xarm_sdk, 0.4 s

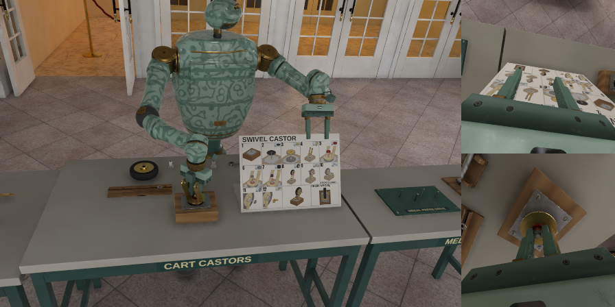R 547 -204 91, -2 0 -100, 75 66 -2, 16. L 569 260 300, 49 -10 -87, -19 -98 0, 60. Base. Camera 1600 -438 902, -82 28 -50, 29 95 6
right.set_servo_cartesian([546.8, -204.3, 90.6, -178.9, -1.0, 131.4])
right.set_gripper_position(124)
left.set_servo_cartesian([568.5, 259.6, 300.2, 179.8, -30.1, -10.8])
left.set_gripper_position(465)
base.move(0.0, 0.0, 0.0)

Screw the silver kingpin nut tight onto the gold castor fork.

right.set_servo_cartesian([547.2, -204.2, 91.1, -178.5, 0.4, 91.0])
right.set_gripper_position(240)
left.set_servo_cartesian([569.0, 259.8, 300.0, 179.8, -30.1, -10.8])
base.move(-0.1, -0.1, 0.0)
